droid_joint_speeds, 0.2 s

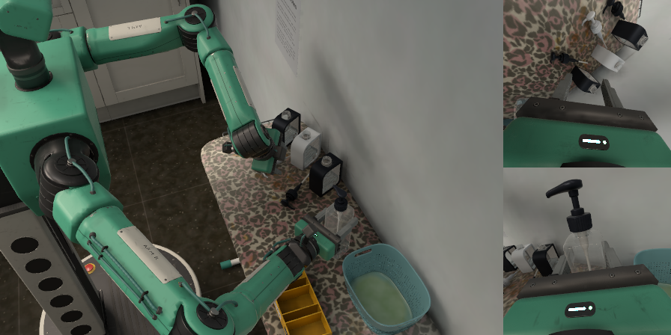R joints 68 67 -107 103 -75 -39 -28, 661 -335 874, 92 39 0, 39 -92 -1, 56. L joints 95 -9 -107 84 -111 95 53, 577 -119 905, 47 33 -82, 52 65 56, 58. Torso joints 593. Base. Camera 235 -1018 1882, 19 67 -72, 94 -34 -6

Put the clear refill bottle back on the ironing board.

[-0.06, -0.04, 0.00, -0.06, -0.06, -0.05, 0.05, 0.55, -0.39, -0.25, -0.16, -0.25, -0.53, 0.16, 2.08, 0.47, 0.000, 0.000, 0.000, 0.00]
